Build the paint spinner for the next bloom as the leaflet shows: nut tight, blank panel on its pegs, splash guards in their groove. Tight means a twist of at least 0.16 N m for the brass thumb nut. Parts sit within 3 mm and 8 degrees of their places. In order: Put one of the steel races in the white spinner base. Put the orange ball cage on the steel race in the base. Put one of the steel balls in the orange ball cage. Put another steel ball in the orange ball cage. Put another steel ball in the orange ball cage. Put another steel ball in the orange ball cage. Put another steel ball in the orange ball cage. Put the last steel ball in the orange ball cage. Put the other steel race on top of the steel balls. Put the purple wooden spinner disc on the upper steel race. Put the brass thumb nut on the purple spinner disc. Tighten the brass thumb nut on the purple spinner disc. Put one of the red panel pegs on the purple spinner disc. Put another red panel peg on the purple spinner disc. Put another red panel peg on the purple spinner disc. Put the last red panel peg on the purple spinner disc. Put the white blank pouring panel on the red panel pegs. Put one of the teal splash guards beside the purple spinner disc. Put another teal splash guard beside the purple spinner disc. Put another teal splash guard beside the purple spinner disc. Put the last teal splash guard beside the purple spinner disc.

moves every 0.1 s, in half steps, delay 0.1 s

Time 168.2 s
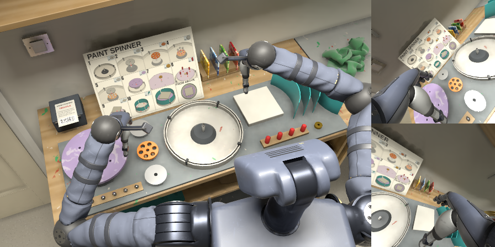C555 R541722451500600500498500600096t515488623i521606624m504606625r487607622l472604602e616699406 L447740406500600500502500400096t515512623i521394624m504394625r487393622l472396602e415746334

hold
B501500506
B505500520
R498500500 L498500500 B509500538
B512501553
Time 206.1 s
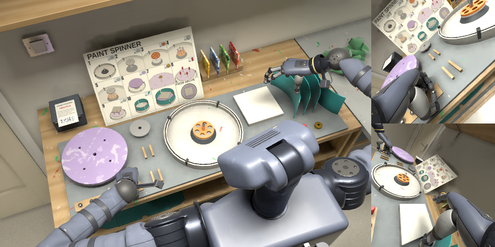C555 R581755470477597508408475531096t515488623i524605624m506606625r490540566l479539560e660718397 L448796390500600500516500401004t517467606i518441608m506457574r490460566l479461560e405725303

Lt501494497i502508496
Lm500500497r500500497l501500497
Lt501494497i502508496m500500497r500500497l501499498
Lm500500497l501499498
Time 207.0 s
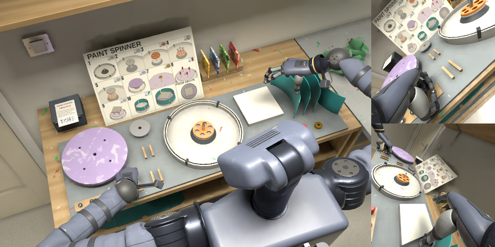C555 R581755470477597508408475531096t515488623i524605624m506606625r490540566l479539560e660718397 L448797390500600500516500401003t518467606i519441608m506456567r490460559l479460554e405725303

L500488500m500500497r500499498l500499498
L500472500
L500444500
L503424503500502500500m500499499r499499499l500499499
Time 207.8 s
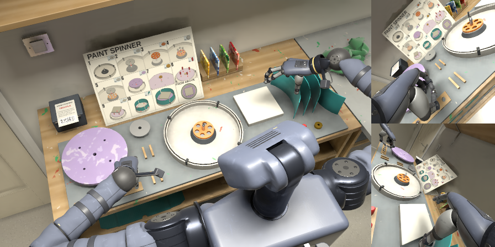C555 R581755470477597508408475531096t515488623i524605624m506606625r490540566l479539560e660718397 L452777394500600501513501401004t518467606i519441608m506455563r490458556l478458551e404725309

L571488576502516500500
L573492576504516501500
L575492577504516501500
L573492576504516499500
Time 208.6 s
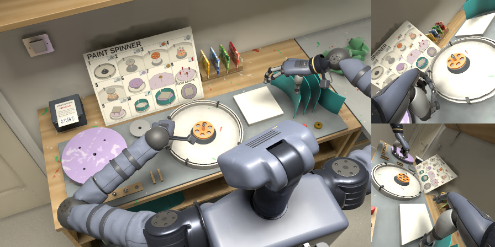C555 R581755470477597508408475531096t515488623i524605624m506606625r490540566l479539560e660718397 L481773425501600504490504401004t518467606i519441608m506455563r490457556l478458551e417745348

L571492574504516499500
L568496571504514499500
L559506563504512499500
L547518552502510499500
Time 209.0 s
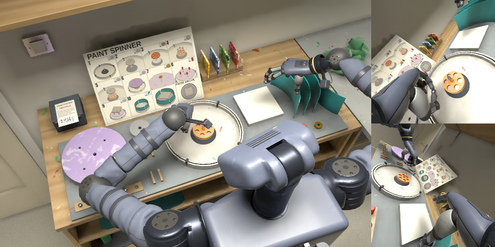C555 R581755470477597508408475531096t515488623i524605624m506606625r490540566l479539560e660718397 L498772442501600506477506403004t518467606i519441608m506455563r490457556l478458551e432746368

L530540532502508499500
L513558513502504499500
L503560503
L500546500
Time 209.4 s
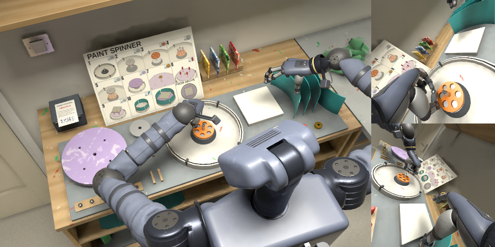C555 R581755470477597508408475531096t515488623i524605624m506606625r490540566l479539560e660718397 L504779449502600507473507404004t518467606i519441608m506455563r490457556l478458551e436750370

L500532500
L500520500
L498508500
hold
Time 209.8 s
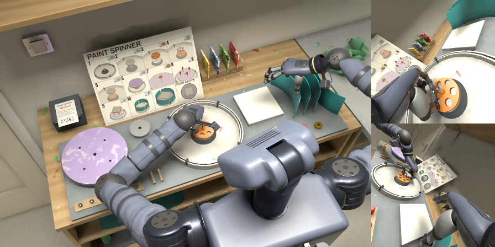C555 R581755470477597508408475531096t515488623i524605624m506606625r490540566l479539560e660718397 L504787449502600507473508404004t518467606i519441608m506455563r490457556l478458551e437753368

hold
hold
Lt501497499i500504498
L500498500t501500500i500501500
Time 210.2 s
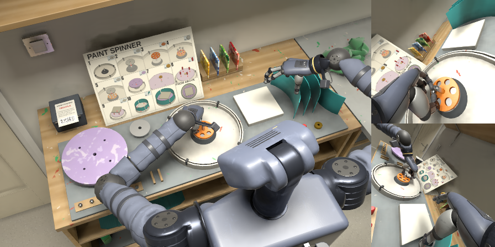C555 R581755470477597508408475531096t515488623i524605624m506606625r490540566l479539560e660718397 L504787449502600508473508404004t518467606i519441608m506455563r490457556l478458551e436753368

Lt500502500i500498500
Lt499504501i500497500
Lt499505501i500494500m500500501
Lt499508500i499490500m500501505r500500503l500501501
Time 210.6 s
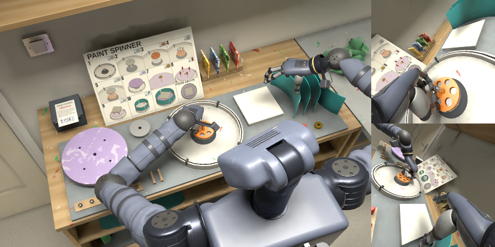C555 R581755470477597508408475531096t515488623i524605624m506606625r490540566l479539560e660718397 L504787449502600508473508404007t518470607i519439608m506455563r490457556l478458551e436753368

Lt499505499i498492499m500500506r500502506l501502505
Lm500500506r500501504l500502504
L500498500m500500506r500502505l501502506
L500486500m500501505r500502503
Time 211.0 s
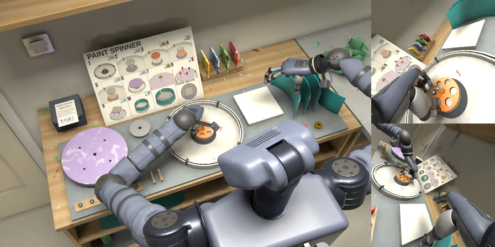C555 R581755470477597508408475531096t515488623i524605624m506606625r490540566l479539560e660718397 L504787449502600508473508404017t517475606i517430607m506456570r490458561l478460555e436753368

L500470498r500502503l501500504e494482509
L494452492498498501500m500500502r500500502l500500502
L483440484496496501500r500500502
L465452467496490501500l500500501
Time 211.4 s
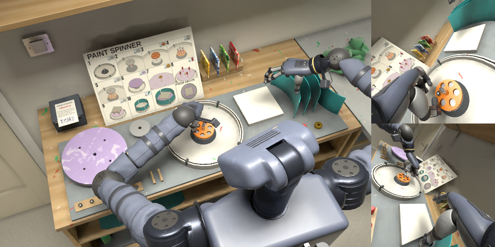C555 R581755470477597508408475531096t515488623i524605624m506606625r490540566l479539560e660718397 L503779448502600507474507404017t517475606i517430607m506457574r490460565l479461559e435750369

L446474450498486501500
L431494435498482500500
L424504429498480500500
L421510424496480501500
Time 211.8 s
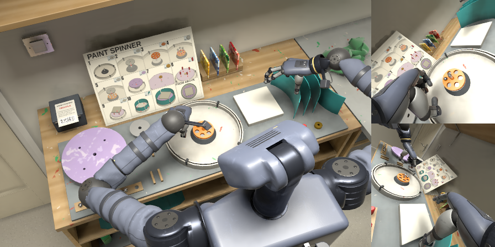C555 R581755470477597508408475531096t515488623i524605624m506606625r490540566l479539560e660718397 L489775434501600505487505401017t517475606i517430607m506456574r490460566l479461560e424748358

L423510425496480501500e444484415
L423510425496478499500e447478412
L423510427498478500500e452474407
L421510426498478501500
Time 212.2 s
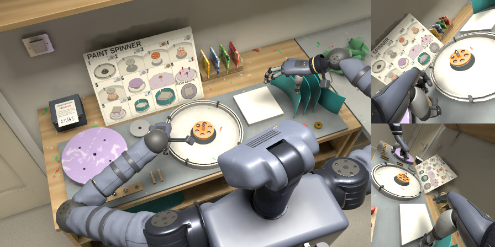C555 R581756470477597508408475531096t515488623i524605624m506606625r490540566l479539560e660718397 L472777418500600504503504400017t517475606i517430607m506456574r490460566l479461560e413744338

L421508426496480501500
L421510426496480499500
L423510425496480499500
L423508425498478500500
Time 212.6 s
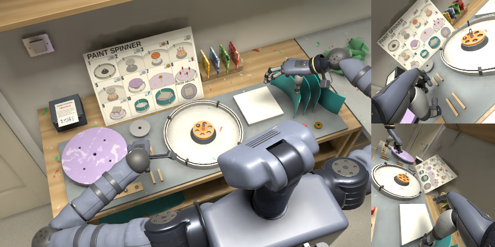C555 R581755470477597508408475531096t515488623i524605624m506606625r490540566l479539560e660718397 L455779402500600502518502402017t517475606i517430607m506456574r490460566l479461560e405733316

L424510429498480500500
L434520438498482500500
L446532449498486500500
L465544467498490500500
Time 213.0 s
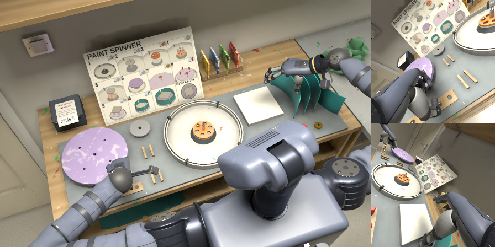C555 R581755470477597508408475531096t515488623i524605624m506606625r490540566l479539560e660718397 L441783388500600501531501405017t517475606i517430607m506456574r490460566l479461560e405716298

L481548483
L495540495
L498526500
L500512500
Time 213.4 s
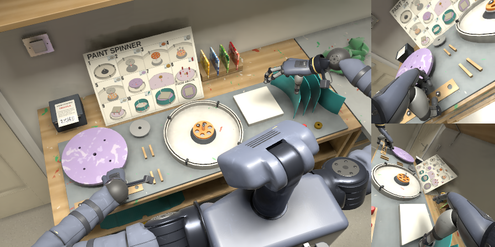C555 R581755470477597508408475531096t515488623i524605624m506606625r490540566l479539560e660718397 L439791386500600500532500405017t517475606i517430607m506456574r490460566l479461560e405716298

L500506500
L500502500
hold
hold
L500512500t500495500i500505500
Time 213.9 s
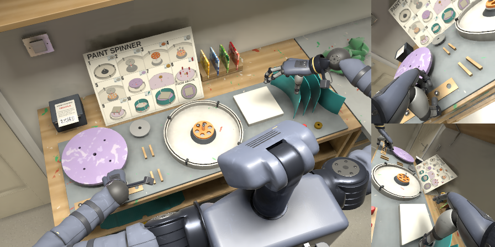C555 R581755470477597508408475531096t515488623i524605624m506606625r490540566l479539560e660718397 L439792386500600500533500405017t517475606i517430607m506456574r490460566l479461560e405717298

L500522498
L500522498t501496500
L500514500i501505500
L500508500
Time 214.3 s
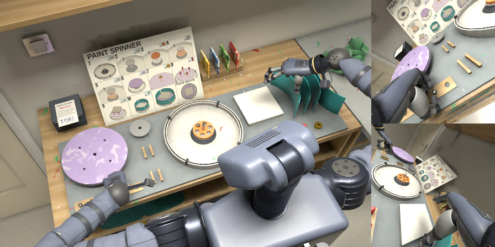C555 R581755470477597508408475531096t515488623i524605624m506606625r490540566l479539560e660718397 L439796386500600500532500405010t517471606i517435607m506456574r490460566l479461560e405719299

Lt500499500i501505500
Lt500497500i500505500
Lt500497500i500505500
Lt500496500i499500500
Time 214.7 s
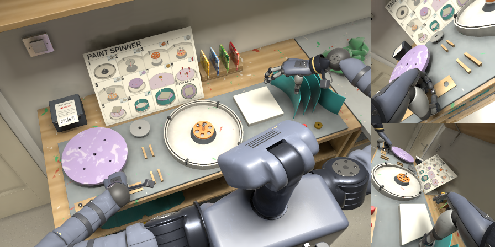C555 R581755470477597508408475531096t515488623i524605624m506606625r490540566l479539560e660718397 L439797386500600500532500405007t518470606i518440608m506456574r490460566l479461560e405719299

Lt500496500i500499500
Lt500500499i500502499
Lt500499499i501506498m500500499r500500499l500500499
Lt501497497i502508496m500500497r500500497l501500497
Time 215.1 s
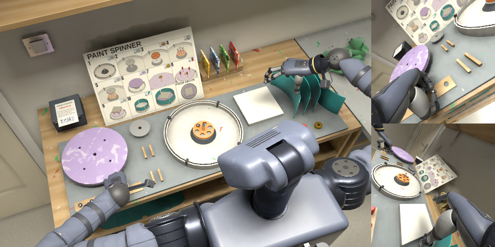C555 R581755470477597508408475531096t515488623i524605624m506606625r490540566l479539560e660718397 L439796386500600500533500405003t518466606i518440608m506456574r490460566l479461560e405719299

Lt501495497i502508496
Lt500494497m500500497r500500497
Lt500494497m500500497r500500497l501500497
Lm500500497
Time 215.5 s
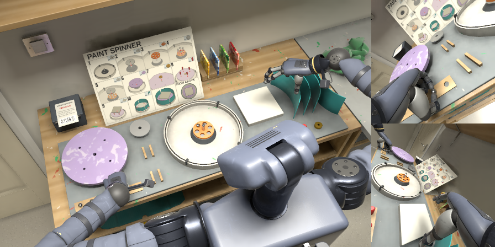C555 R581755470477597508408475531096t515488623i524605624m506606625r490540566l479539560e660718397 L439797386500600500533500405003t518467606i519441608m506456571r490460562l479461557e405719299

Lm500500497r500500497
Lm500500497r500500497l500500498
hold
Lm500500497r500499498l500499498
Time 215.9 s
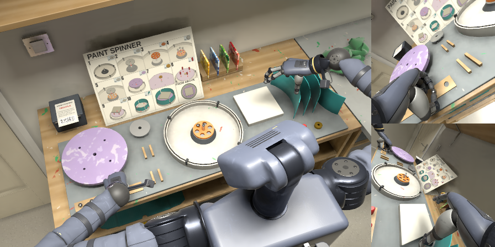C555 R581755470477597508408475531096t515488623i524605624m506606625r490540566l479539560e660718397 L439796386500600500533500405003t518467606i519441608m506456567r491460559l479461554e405719299

hold
hold
L500488500m500499498r499499499l500499499
L500472500
L500444500
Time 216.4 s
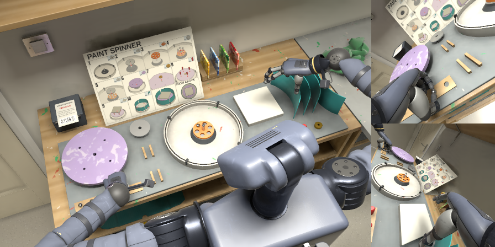C555 R581755470477597508408475531096t515488623i524605624m506606625r490540566l479539560e660718397 L439796386500600500533500405003t518467606i519441608m506456564r490459558l479460552e405719299

L504424501500500502500r500499499l500499499
L516420510499502504500
L534434522499508506500
L554456541500514510500t501494497r500498499
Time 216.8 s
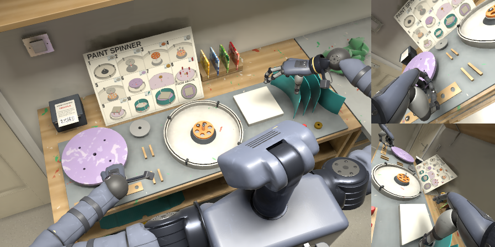C555 R581755470477597508408475531096t515488623i524605624m506606625r490540566l479539560e660718397 L440782387499600500532500405004t518467606i519441608m506455563r490458556l478458551e405714297

L574476554501518515500e503600603
L586488561500518518500e513610630
L590492564500520518500e531600641
L592492564502520519500e546582640
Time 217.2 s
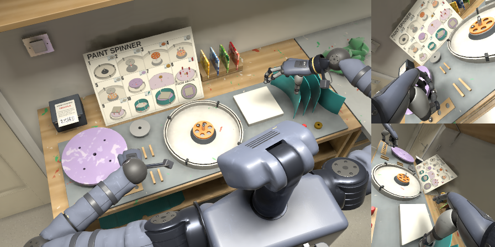C555 R580755470477597508408475531096t515488623i524605624m506606625r490540566l479539560e660718397 L454775397489599501521503402004t518467606i519441608m506455563r490457556l478458551e405733317

L590494562504520519500e557562634
L590494562504520517500e565546626
L590494562504518517500e569532619
L590492562504518517500e571518609
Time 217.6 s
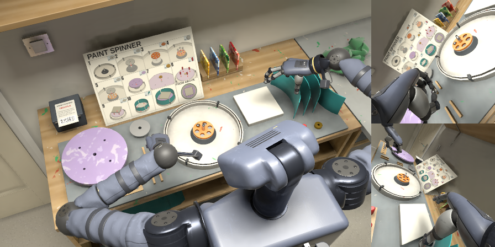C555 R581755470477597508408475531096t515488623i524605624m506606625r490540566l479539560e660718397 L473774411476597505505506400004t518467606i519441608m506455563r490457556l478458551e417747345

L590492562506520518500e572508597
L589494560507520516500e573502585
L587494559507520516500e574494579
L585494559509518516500
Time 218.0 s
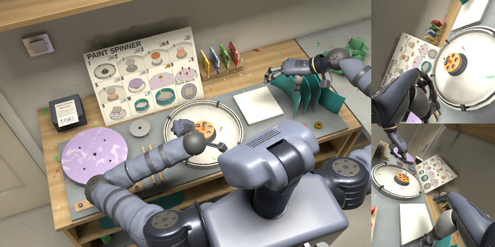C555 R581755470477597508408475531096t515488623i524605624m506606625r490540566l479539560e660718397 L494772426464592513488510401004t518467606i519441608m506455563r490457556l478458551e436749371

L580496555509516514500
L569504547508514510500
L555518537506512508500
L534540522505508505500
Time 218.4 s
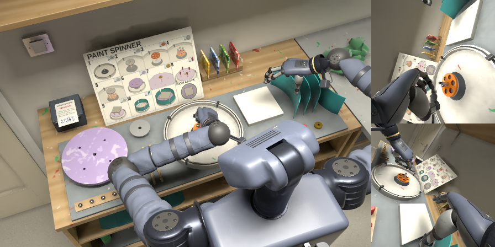C555 R581755470477597508408475531096t515488623i524605624m506606625r490540566l479539560e660718397 L508771437457588521478513403004t518467606i519441608m506455563r490457556l478458551e447748380

L514558509503504503500
L503558503e501518488
L500548500
L500534500
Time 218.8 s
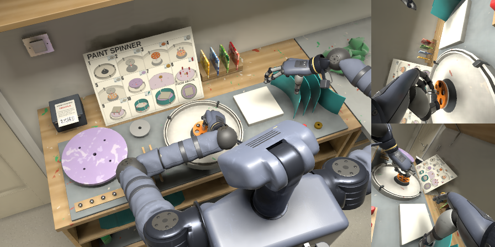C555 R581755470477597508408475531096t515488623i524605624m506606625r490540566l479539560e660718397 L513781440455586525473514405004t518467606i519441608m506455563r490457556l478458551e451751380

L500522498
hold
hold
hold
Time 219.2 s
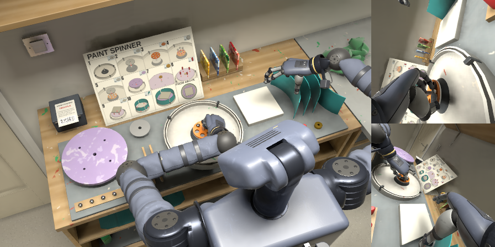C555 R581755470477597508408475531096t515488623i524605624m506606625r490540566l479539560e660718397 L513786440455586525473514405004t518467606i519441608m506455563r490457556l478458551e451753379

Lt501497498i500504498
L498500500t500500501i500501500
Lt500502500i500499500
Lt500504501i500497500
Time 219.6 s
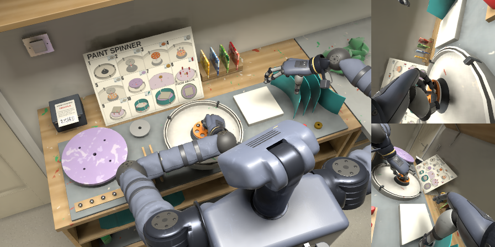C555 R581755470477597508408475531096t515488623i524605624m506606625r490540566l479539560e660718397 L513786440455586525473514405004t518467606i519441608m506455563r490457556l478458551e451753379

Lt500505500i500495500
L500500500t499508501i499491500m500501503r500501502l500501501
Lt499509500i499492500m500500506r500504504l501503503
Lt499509500m500500506r500501505l500501504
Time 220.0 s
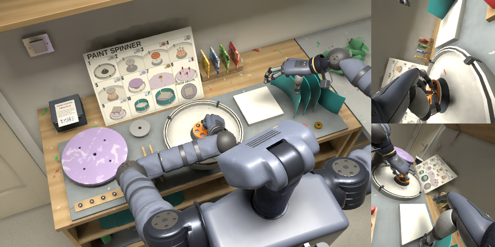C555 R581755470477597508408475531096t515488623i524605624m506606625r490540566l479539560e660718397 L513786440455586525473514405011t518472606i519436608m506455563r490457556l478458551e451753379

L500498500i499498499m500500506r500501503l500501503
L500490500499502498500t500499500m500501505r500500506l500499504
L498476500496502493500m500501505l501501505
L494458499493500488500t500496500r500501505
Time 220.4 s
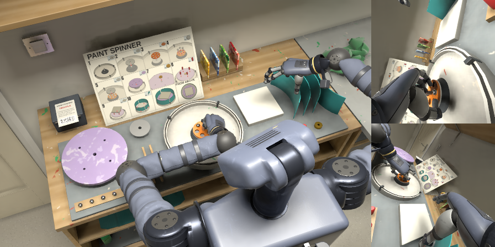C555 R581755470477597508408475531096t515488623i524605624m506606625r490540566l479539560e660718397 L513785440456586525473514405020t517478606i517431607m506456572r490459563l478460556e451752379

L491444496491498486500r500500502
L478450489491492486500
L464466477493484486500e473490492
L448486467494476488500
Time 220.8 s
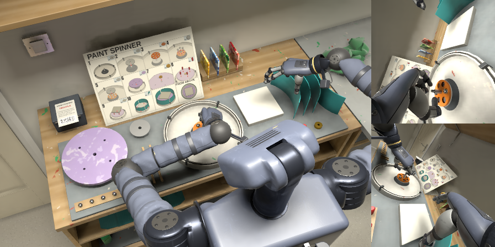C555 R581755470477597508408475531096t515488623i524605624m506606625r490540566l479539560e660718397 L510775438465592518478510403017t517476606i517431607m506457574r490460566l479461559e446750378

L436498458496468491500
L430504455496466491500
L431506453498466491500
L431506453498464491500
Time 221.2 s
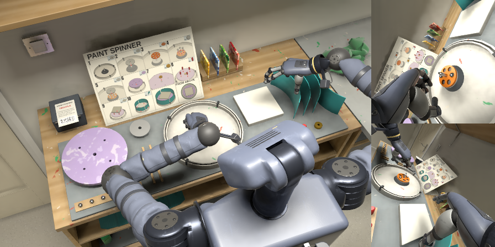C555 R581755470477597508408475531096t515488623i524605624m506606625r490540566l479539560e660718397 L498775431469595509498509400017t517475606i517431607m506457574r490460566l479461559e440752373

L430506455498464491500e463508456
L428506455498466491500e461504454
L429506453498466491500e460506450
L429506453500464492500e463506446
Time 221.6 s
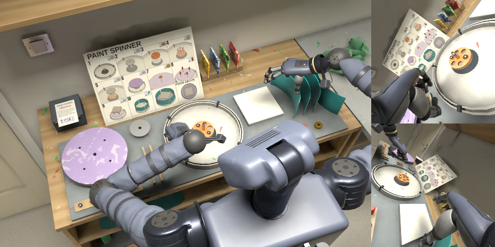C555 R581755470477597508408475531096t515488623i524605624m506606625r490540566l479539560e660718397 L484776420474597501524507403017t517475606i517431607m506457574r490460566l479461559e432754362

L431506453500464492500
L431506453500466492500
L431506453502466492500e461492438
L429506453504466493500e460486433
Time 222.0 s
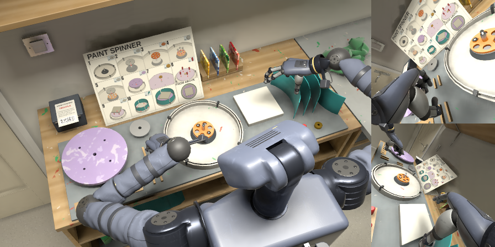C555 R581755470477597508408475531096t515488623i524605624m506606625r490540566l479539560e660718397 L467777409483598495551505414017t517475606i517431607m506457574r490460566l479461559e422754346

L429506453504466493500e463484430
L429506453502464490500e465482428
L429506451504464491500
L429506451504466493500
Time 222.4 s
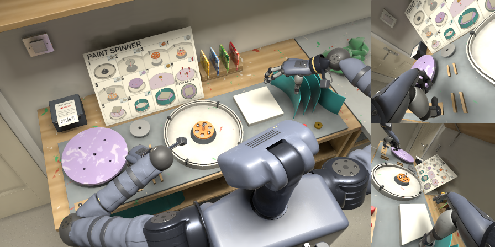C555 R581755470477597508408475531096t515488623i524605624m506606625r490540566l479539560e660718397 L454779400490599494569503428017t517475606i517431607m506457574r490460566l479461559e416752335

L431504453506466493500
L433504454506466493500
L437508455505468495500
L444518460505472495500
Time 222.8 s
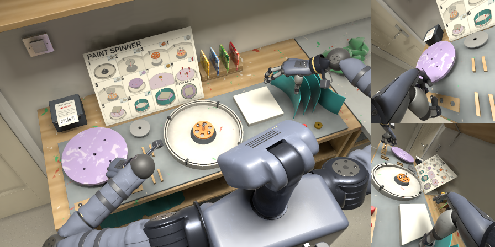C555 R581755470477597508408475531096t515488623i524605624m506606625r490540566l479539560e660718397 L439780389497600497586501448017t517475606i517431607m506457574r490460566l479461559e410744318

L456530469505476497500
L472542481502486499500
L486548491500494500500
L495538497500498500500
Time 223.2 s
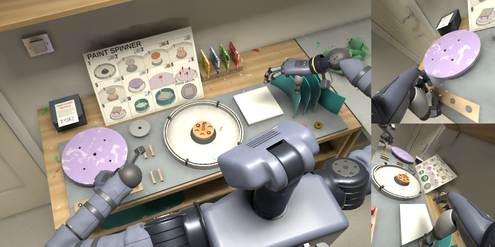C555 R581755470477597508408475531096t515488623i524605624m506606625r490540566l479539560e660718397 L430787382500600500593500464017t517475606i517431607m506457574r490460566l479461559e408737306

L500524500
L500512500
L500506498
hold
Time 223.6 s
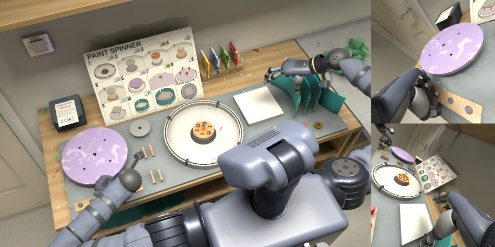C555 R581755470477597508408475531096t515488623i524605624m506606625r490540566l479539560e660718397 L429792382500600500593500464017t517475606i517431607m506457574r490460566l479461559e408738306

hold
hold
L502512500t500496500i500504500
L502522499
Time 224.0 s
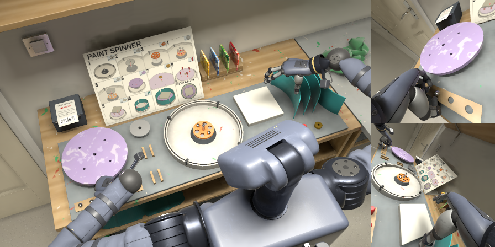C555 R581755470477597508408475531096t515488623i524605624m506606625r490540566l479539560e660718397 L429793382500600500593500464016t517475606i517431607m506457574r490460566l479461559e408739306

L502522499i500504500
L500514500t501498500i501504500
L500508500t501498500i501504500
Li500504500
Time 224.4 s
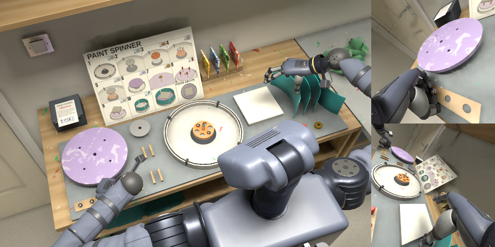C555 R581755470477597508408475531096t515488623i524605624m506606625r490540566l479539560e660718397 L430797382500600500593500464009t518471606i518437607m506457574r490460566l479461559e409740306

Lt500497500i500504500
Lt500497500i500504500
Lt500497500i501504500
Lt500497500i500500501
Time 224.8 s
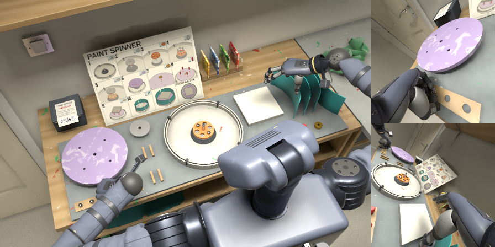C555 R581755470477597508408475531096t515488623i524605624m506606625r490540566l479539560e660718397 L430797382500600500593500464005t518468606i518440608m506457574r490460566l479461559e409740306

Lt500500499i500501500
Lt500499498i500503498m500500499r500500499
L500502500t500497498i501506497m500500497r500500497l500500498
Lt500494498i501507497
